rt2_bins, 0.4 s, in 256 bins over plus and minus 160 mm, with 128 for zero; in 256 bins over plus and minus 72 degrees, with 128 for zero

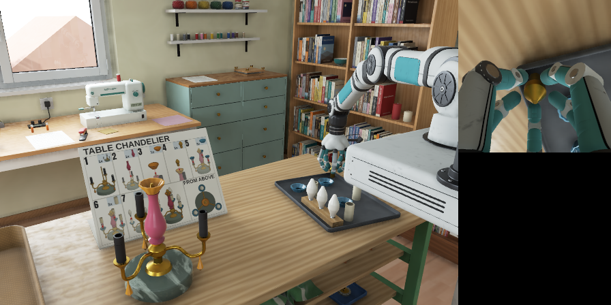R 701 -306 45, 0 0 -100, -21 98 0, 37, tips 0 -27 146, 24 -8 146, 16 21 146, -16 21 146, -25 -8 146. Base. Camera -332 748 628, 82 -46 -34, -49 -87 -1

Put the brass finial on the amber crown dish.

0 128 128 127 128 128 128 207 128 126 130 132 127 131 130 132 131 126 132 131 125 127 131 128 128 128
